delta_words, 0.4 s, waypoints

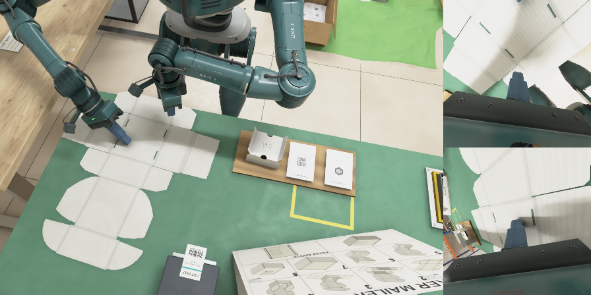R -251 812 463, 53 78 -34, -76 62 22, 0. L -121 759 529, -4 100 -4, -29 2 96, 0. Base. Camera 829, 3 88 48, 100 -3 0

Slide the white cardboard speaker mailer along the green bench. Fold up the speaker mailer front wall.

R down 8 tipaway 0 open 1 L left 20 down 9 away 82 tipaway 4 cw 30 tipright 2 open 1 B499500500
